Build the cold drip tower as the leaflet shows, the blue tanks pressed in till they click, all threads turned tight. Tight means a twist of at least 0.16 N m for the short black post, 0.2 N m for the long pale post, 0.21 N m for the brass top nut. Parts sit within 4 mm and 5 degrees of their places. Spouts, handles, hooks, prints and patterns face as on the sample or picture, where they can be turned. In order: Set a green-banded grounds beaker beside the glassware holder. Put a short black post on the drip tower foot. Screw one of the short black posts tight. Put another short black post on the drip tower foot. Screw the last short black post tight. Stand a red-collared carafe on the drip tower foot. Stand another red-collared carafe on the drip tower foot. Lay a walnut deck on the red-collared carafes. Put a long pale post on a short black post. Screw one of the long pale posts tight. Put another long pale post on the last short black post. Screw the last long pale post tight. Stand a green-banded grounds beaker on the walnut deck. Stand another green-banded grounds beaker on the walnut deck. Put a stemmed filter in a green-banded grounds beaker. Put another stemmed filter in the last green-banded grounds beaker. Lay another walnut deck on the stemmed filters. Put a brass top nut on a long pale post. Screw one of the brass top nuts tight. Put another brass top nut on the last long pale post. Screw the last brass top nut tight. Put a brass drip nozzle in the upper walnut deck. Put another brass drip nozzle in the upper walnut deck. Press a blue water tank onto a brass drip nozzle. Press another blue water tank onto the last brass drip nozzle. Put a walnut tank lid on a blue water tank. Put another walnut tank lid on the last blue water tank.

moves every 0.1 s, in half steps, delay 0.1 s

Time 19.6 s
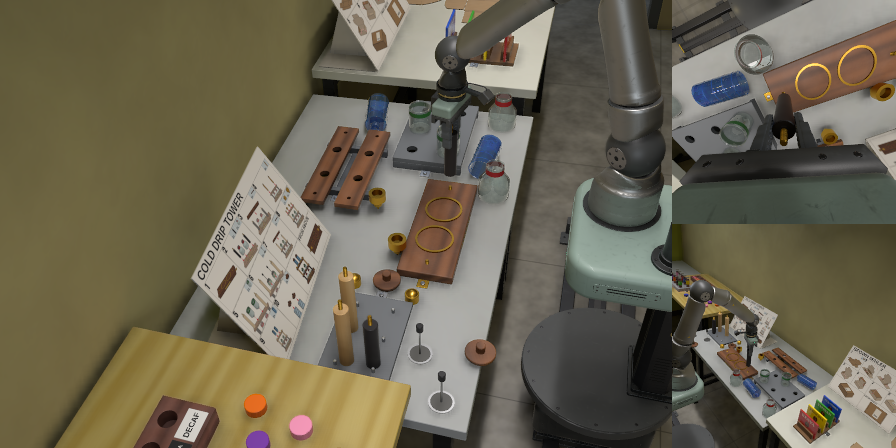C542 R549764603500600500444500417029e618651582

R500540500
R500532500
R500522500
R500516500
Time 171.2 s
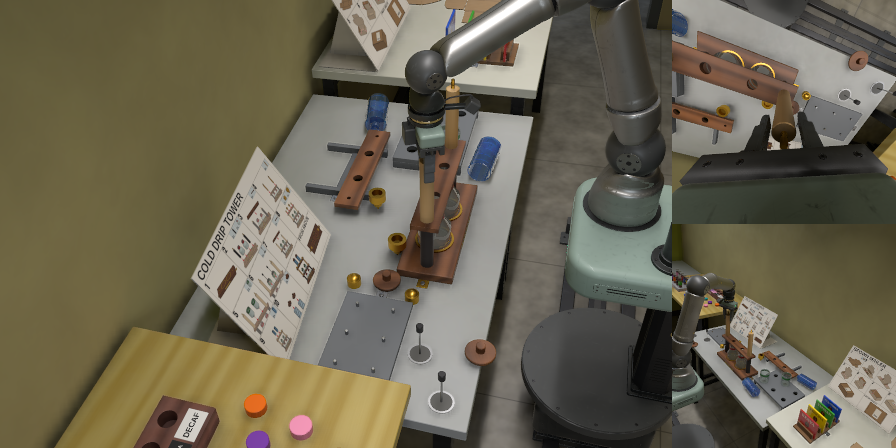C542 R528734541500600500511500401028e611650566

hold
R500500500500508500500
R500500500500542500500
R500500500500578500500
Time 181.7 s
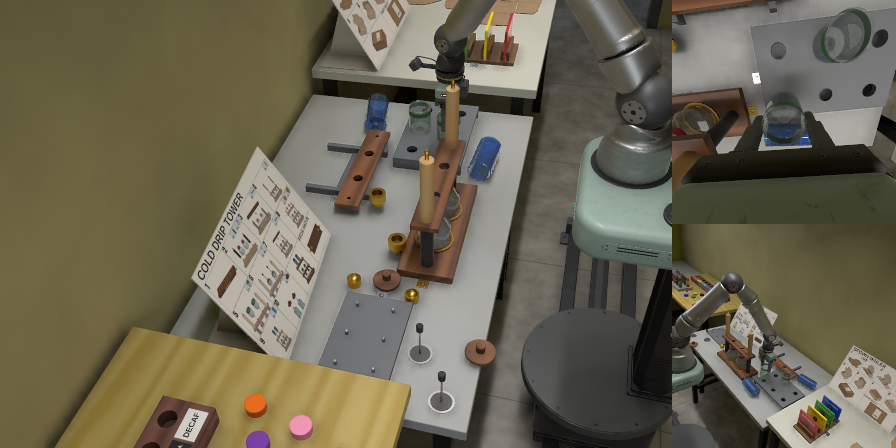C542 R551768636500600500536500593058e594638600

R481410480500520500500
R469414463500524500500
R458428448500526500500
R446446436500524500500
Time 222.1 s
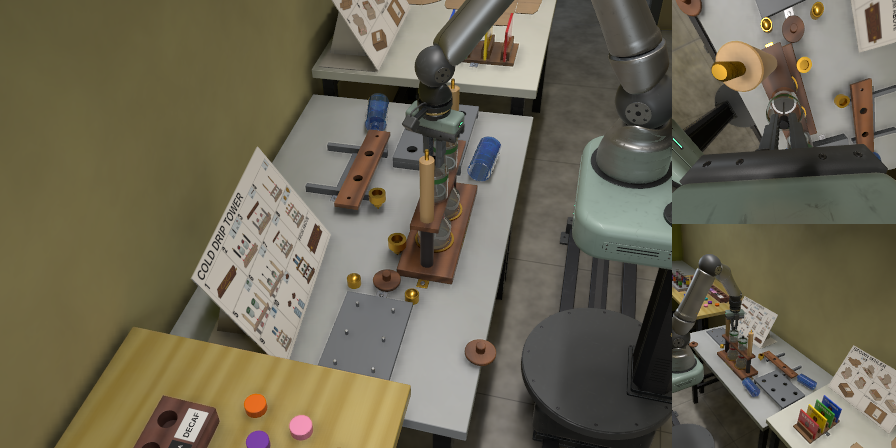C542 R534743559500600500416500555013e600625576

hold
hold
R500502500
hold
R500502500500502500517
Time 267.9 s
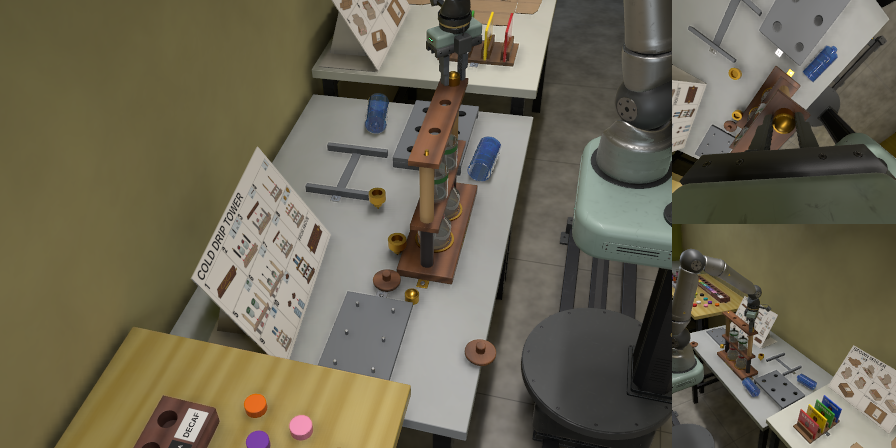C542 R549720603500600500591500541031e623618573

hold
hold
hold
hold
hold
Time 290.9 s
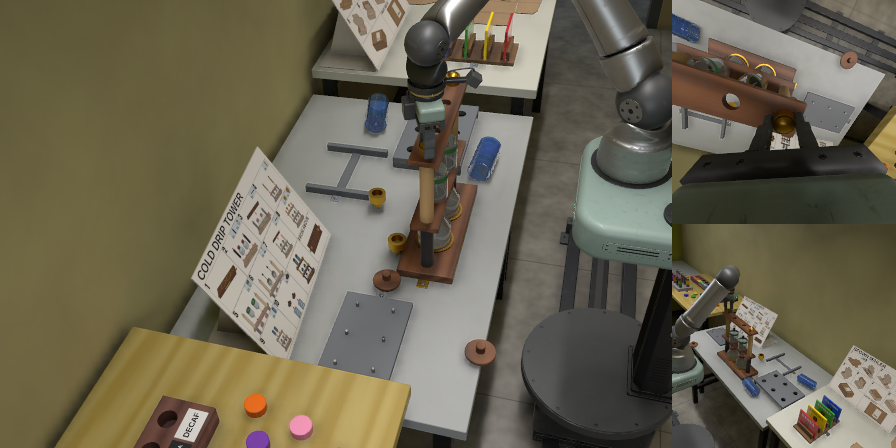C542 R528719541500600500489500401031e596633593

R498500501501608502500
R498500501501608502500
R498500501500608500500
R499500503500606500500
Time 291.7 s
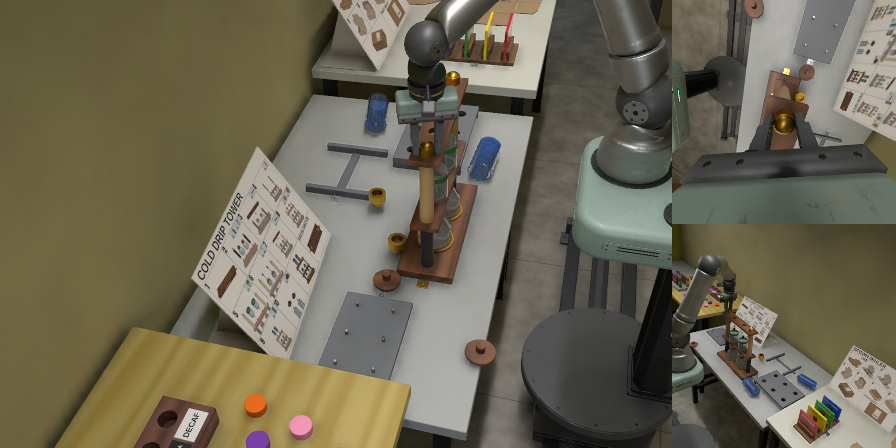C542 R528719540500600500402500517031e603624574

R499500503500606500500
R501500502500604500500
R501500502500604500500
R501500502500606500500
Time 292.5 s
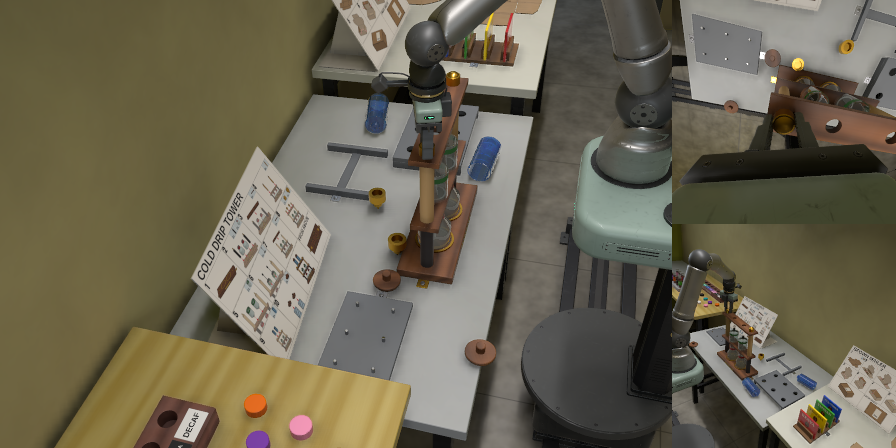C542 R528720541500600500522500598031e606622565

R500500500500606500500
R500500500500606500500
R500500500500606500500
R500500500498606501500
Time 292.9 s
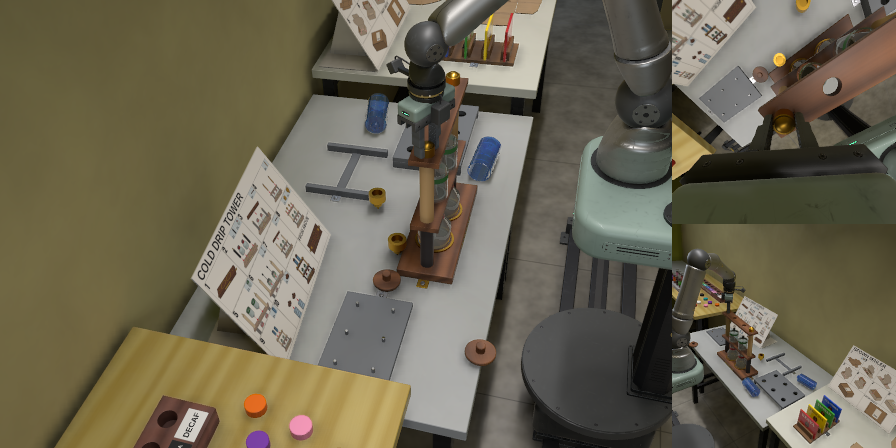C542 R528720541500600500586500551031e606621563

R500500500498606501500
R498500501500604500500
R498500501500606500500
R500500500498606501500
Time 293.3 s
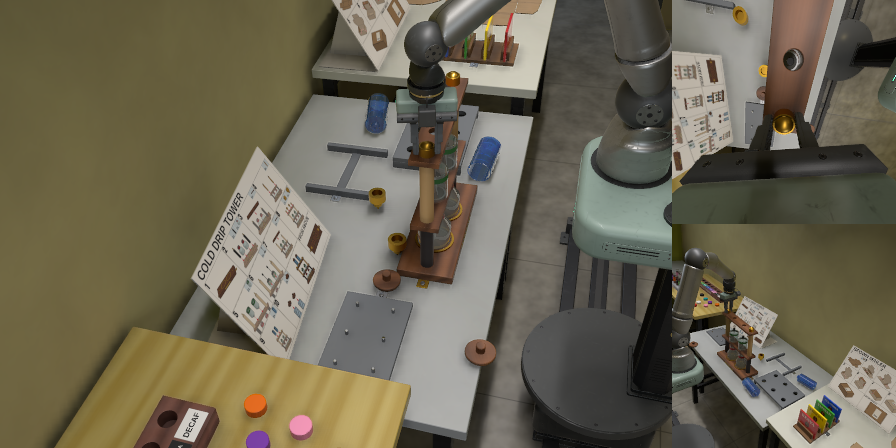C542 R528720541500600500596500473031e607621560

R498500501500606500500
R498500501500606500500
R498500501500582500500
R498500501500538500500
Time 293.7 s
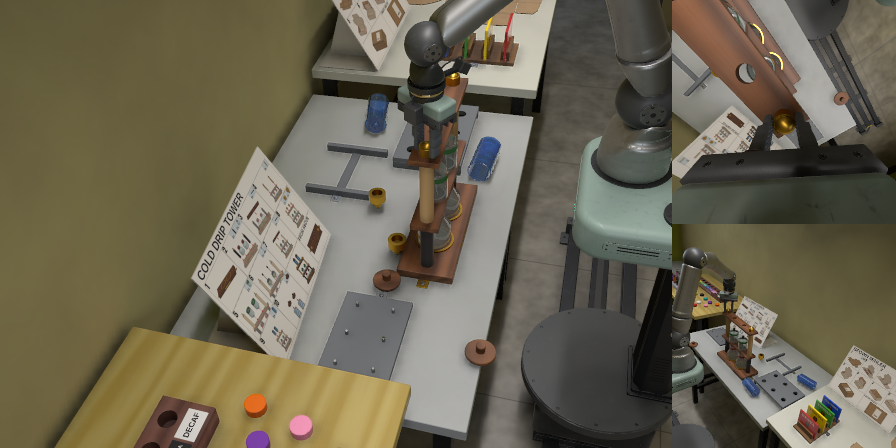C542 R528720541500600500548500412031e607621558

hold
hold
R498500501500500500511
hold
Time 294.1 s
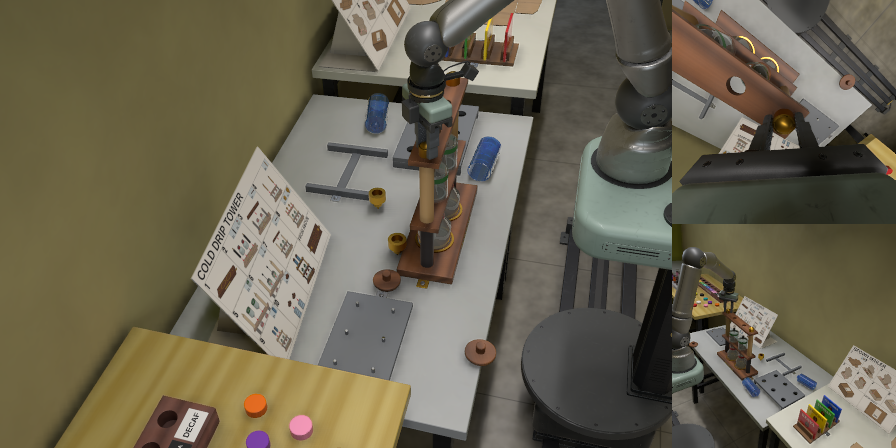C542 R528720541500600500540500408031e607621558

hold
R500502500500498500500
R500500500500492500500
R500500500500454500500
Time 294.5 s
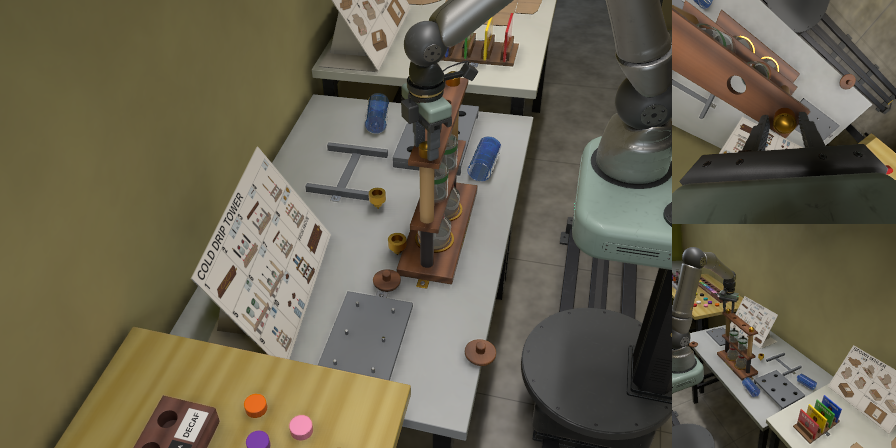C542 R528720541500600500541500409042e607621558

R500500500500414500500
R500500500500398500500
R500500500500394500500
R500500500500394500500e498502516
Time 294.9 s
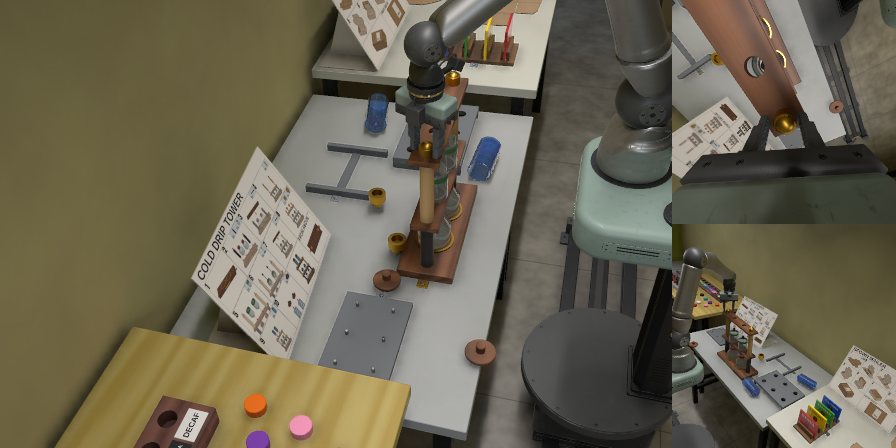C542 R528720541500600500587500450042e607621559

R500500500500394500500
R500500500500394500500
R502500499500394500500
R500500500500394500500
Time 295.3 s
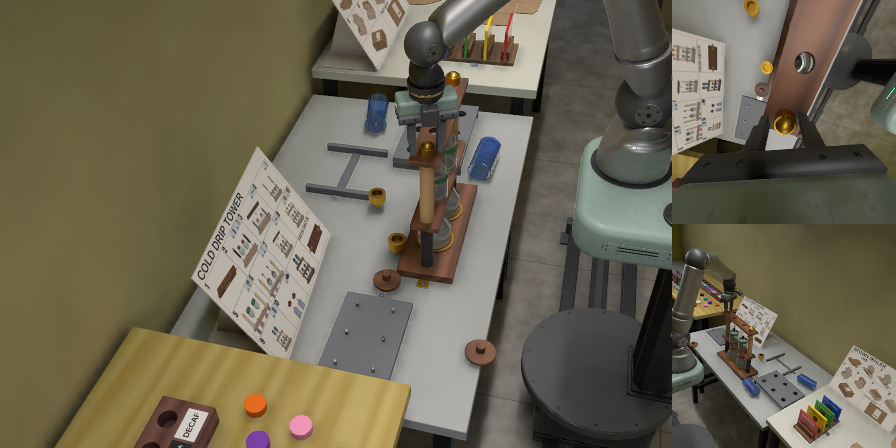C542 R528720541500600500596500529042e606622562

R500500500500394500500
R500500500500394500500
R500500500500394500500
R500500500500394500500e493502520
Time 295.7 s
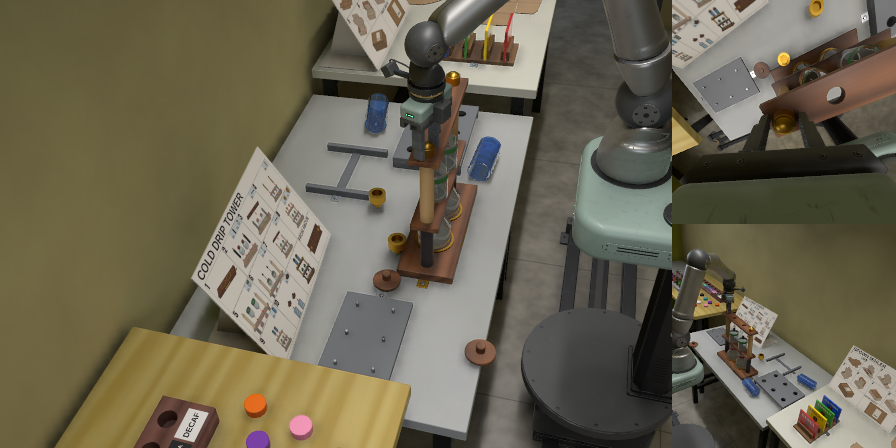C542 R528720541500600500545500590042e606622565

R500500500500396500500
R501500502500396500500
R500500500500394500500
R500500500500394500500
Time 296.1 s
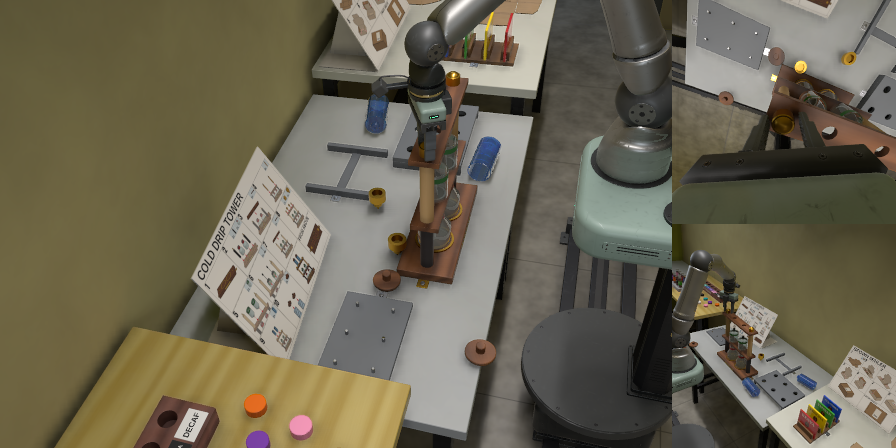C542 R528720541500600500466500594042e605622569

R500502500500394500500
R500500500502394499500e491508525
R500500500502394499500
R500500500500394500500
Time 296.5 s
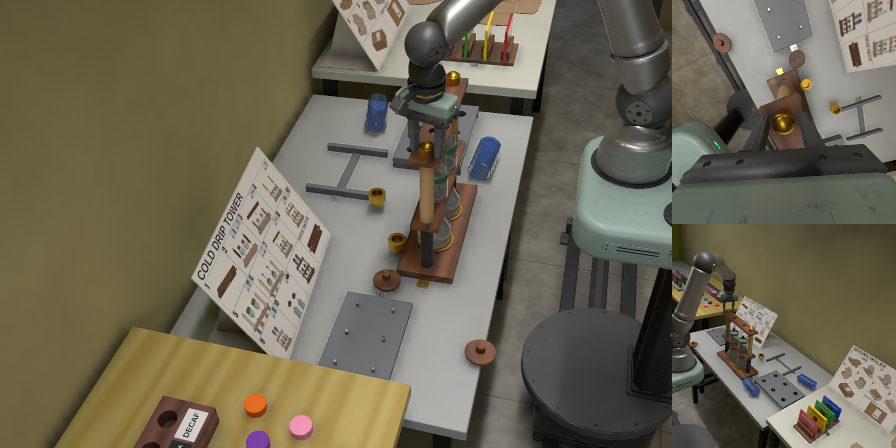C542 R528720541500600500408500540042e603624574

R500500500500394500500
R500500500500396500500e488512538
R500500500500396500500
R500500500500394500500
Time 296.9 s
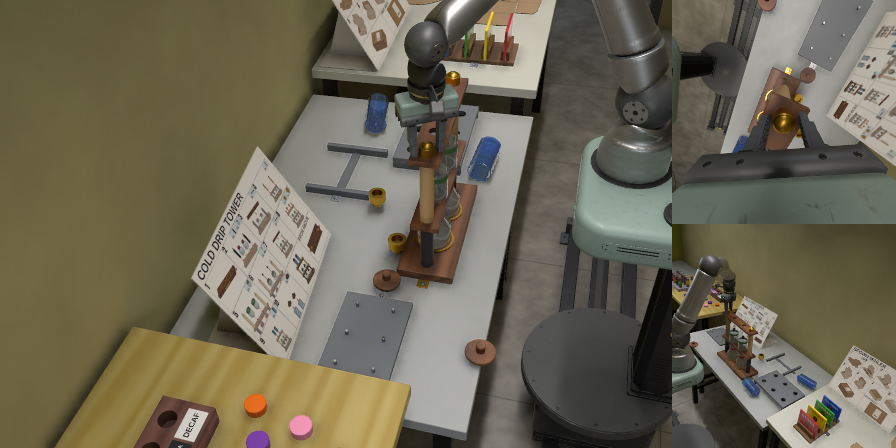C542 R528720541500600500408500461042e601626582

R499502498500394500500
R500502500500394500500
R500500500500394500500
R500500500500396500500
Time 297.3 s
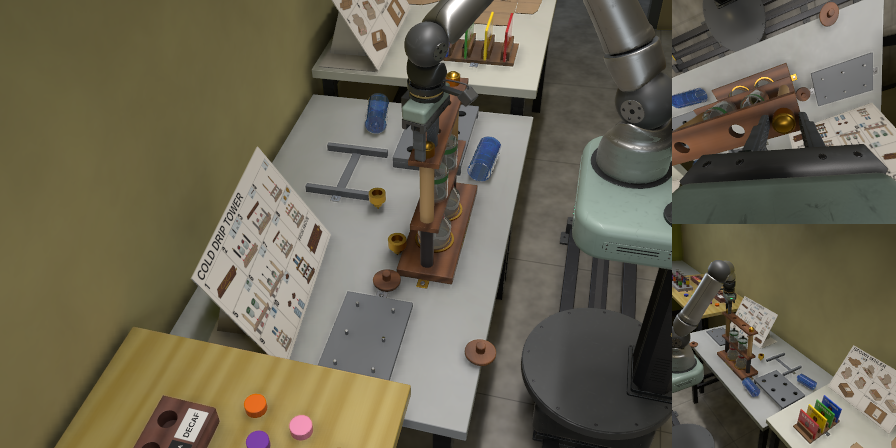C542 R528720541500600500465500406042e597631591

R500500500500396500500e473540553
R500500500499396498500
R500500500499402498500e469550550
R500500500500438500500
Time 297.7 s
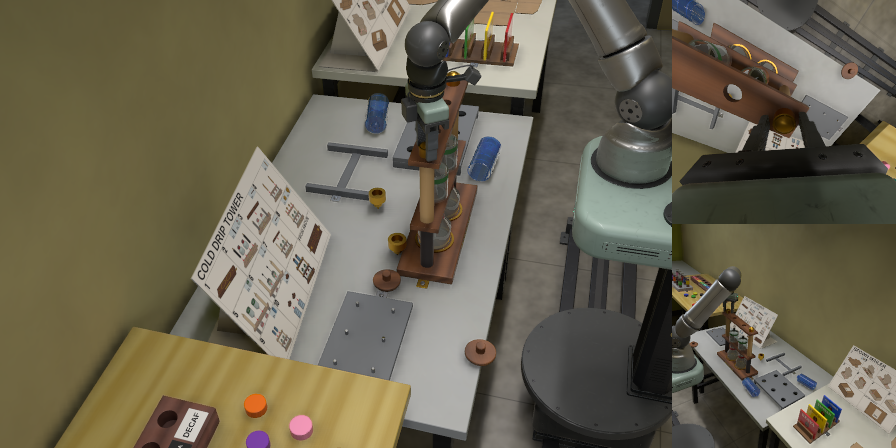C542 R528720541500600500543500410042e591641603

hold
hold
R500502500500502500460
R500500500500500500460e496506506
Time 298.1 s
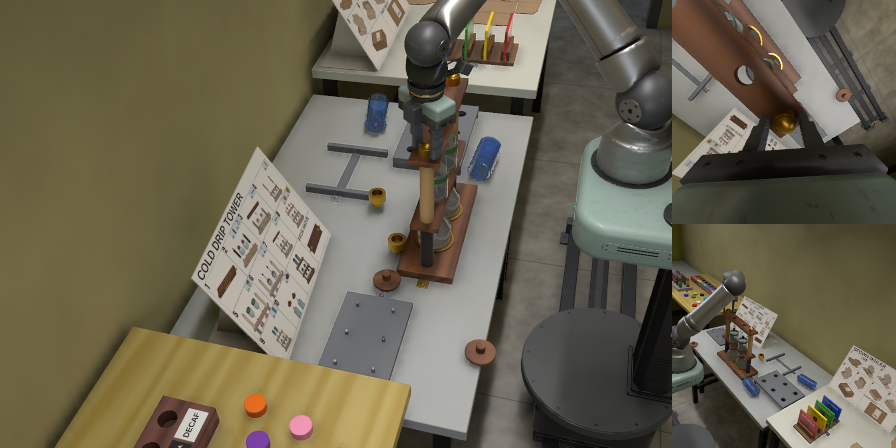C542 R528720541500600500558500419042e590642604

R500500500500500500460e496506506
R498500501500500500490
R498500501500508500490
R498500501500546500490
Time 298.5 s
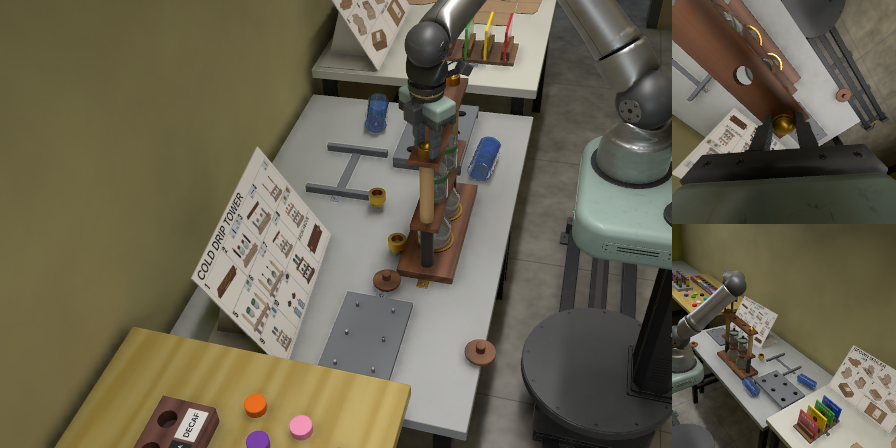C542 R528720541500600500558500419031e590643604

R498500501500586500500
R498500501500604500500
R498500501500606500500
R498500501500606500500
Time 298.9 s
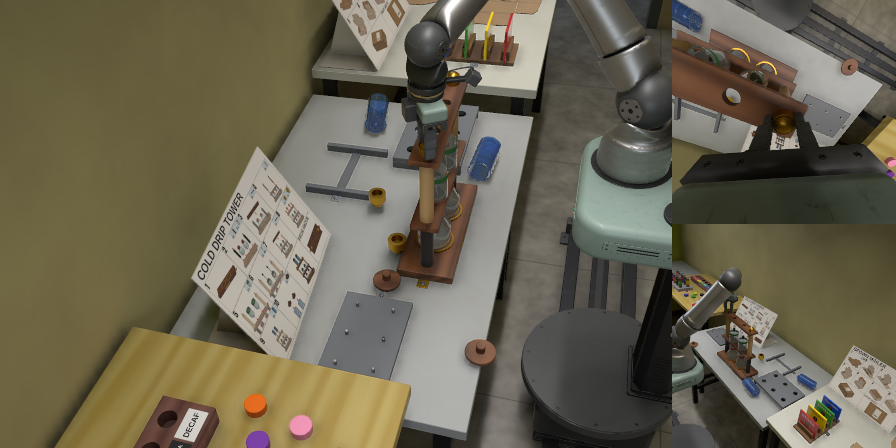C542 R528720541500600500499500400031e595635595

R498500501500608500500
R498500501500608500500
R498500501501606502500
R499500503501606502500
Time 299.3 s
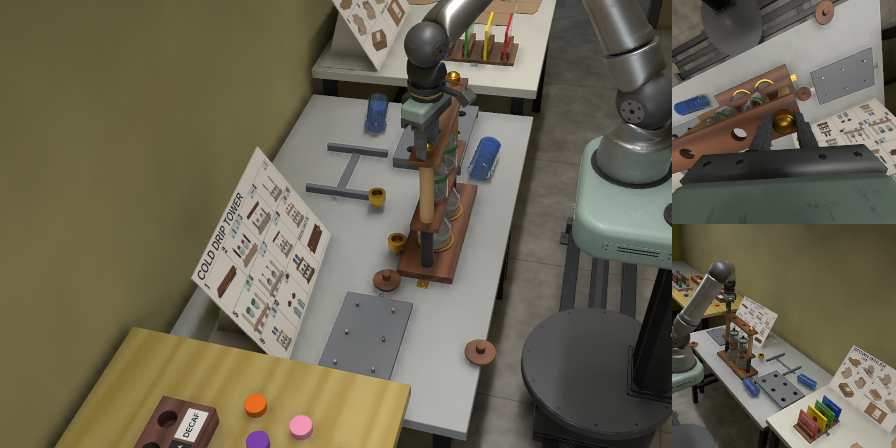C542 R528720540500600500426500432031e600628584

R499500503500606500500
R499500503500606500500
R499500503502606499500
R499500503502606499500e508492473
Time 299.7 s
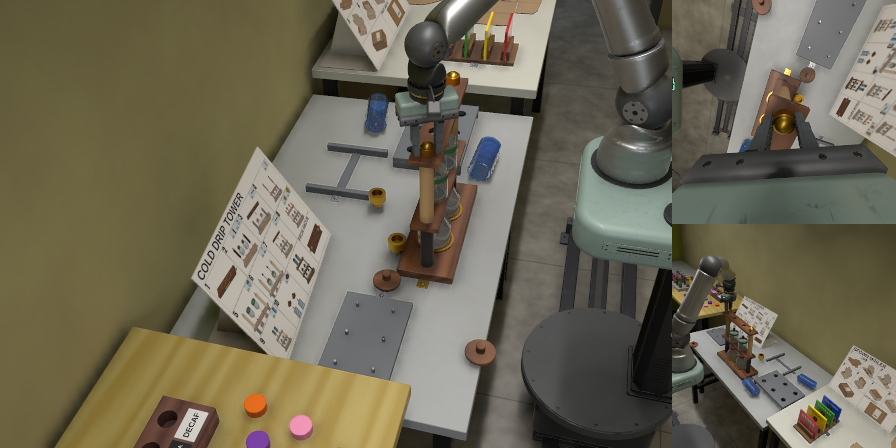C542 R528720540500600499400500507031e603624576

R499500503502606499500
R499500503502606499500
R501500502500606500500
R501500502500606500500
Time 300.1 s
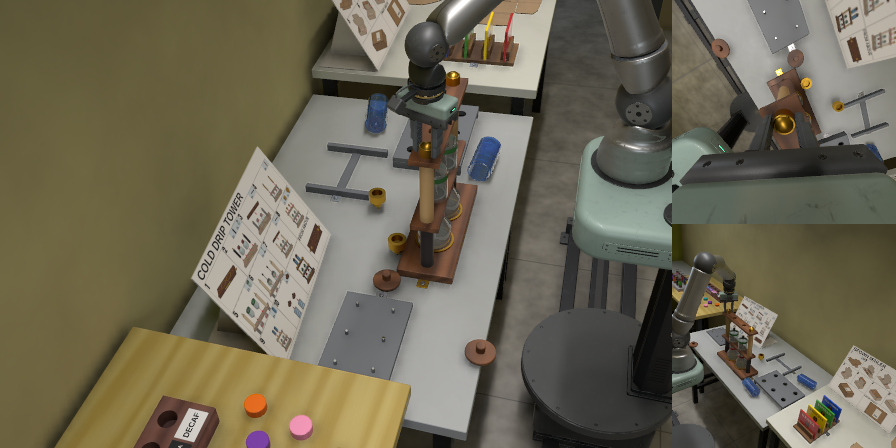C542 R528720541500600500437500577031e605623570

R501500502500606500500
R501500502500606500500
R501500502499606498500
R500500500499604498500
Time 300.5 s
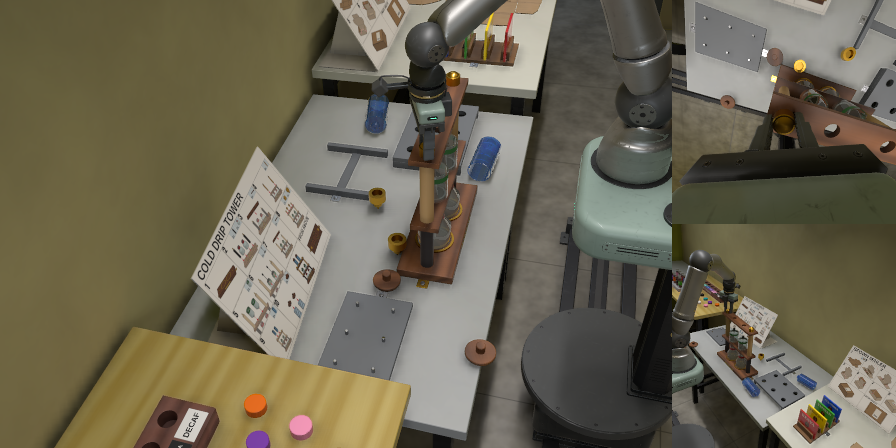C542 R528720541500600500513500599031e606622566

R500500500500606500500
R500500500500606500500
R500500500500606500500e500498496
R500500500500606500500
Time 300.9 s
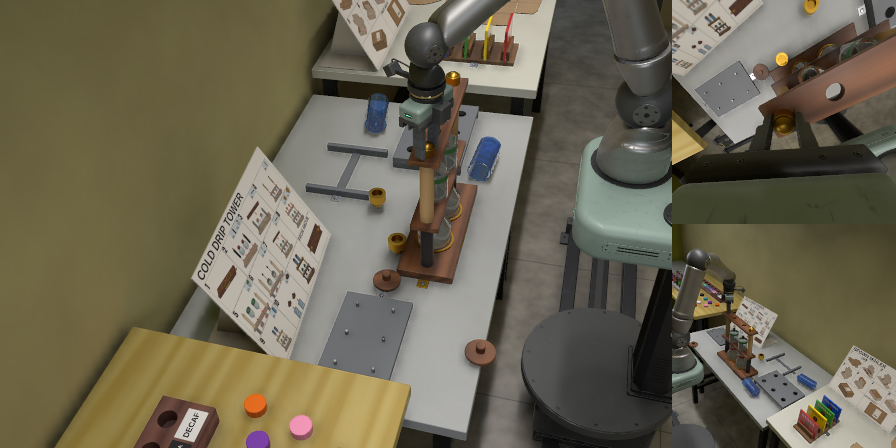C542 R528720541500600500580500560031e606622563

R500500500500610500500
R499500498500608500500
R499500498500610500500
R500500500500612500500
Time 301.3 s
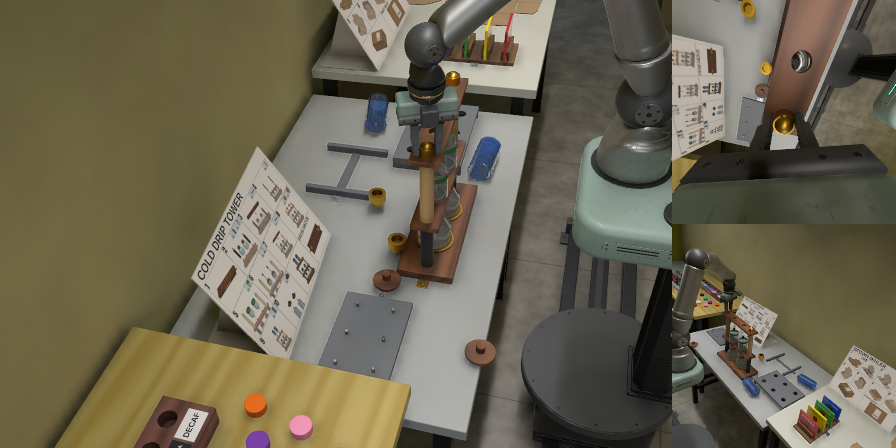C542 R528720541500600500599500485031e606621561

R500500500500610500500
R498500501500610500500
R498500501500602500500
R498500501500564500500
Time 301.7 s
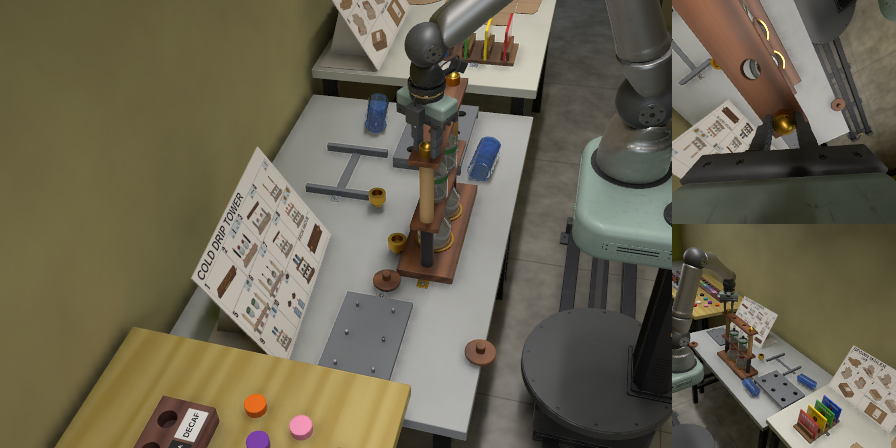C542 R528720541500600500557500418031e607621558

R498500501500526500500
hold
hold
R500500500500502500510
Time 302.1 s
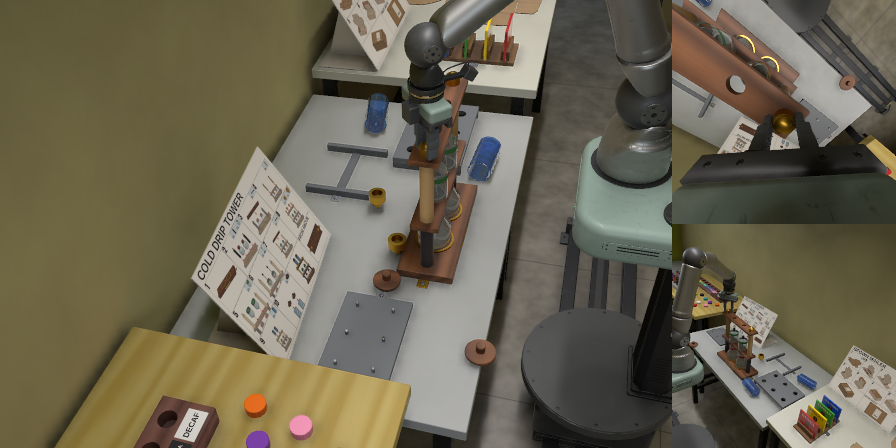C542 R528720541500600500541500409031e607621558

hold
hold
hold
R500500500500494500500
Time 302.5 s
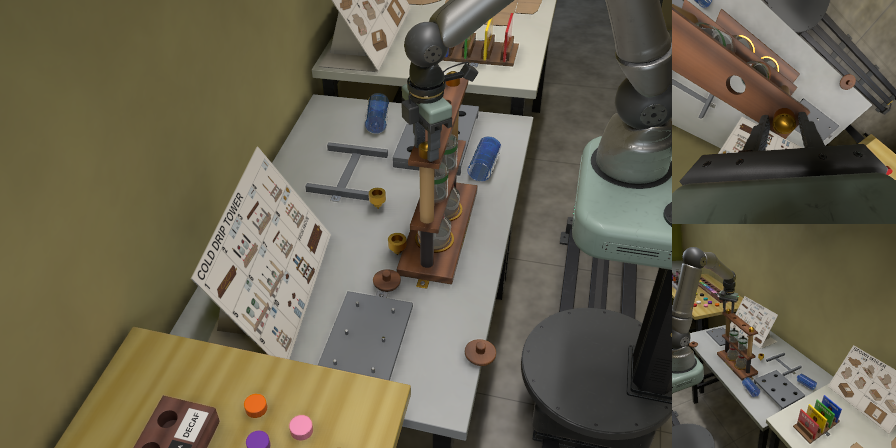C542 R528720541500600500540500408041e607621558

R500500500500458500500
R500500500500422500500
R500502500500406500500
R501500502500404500500
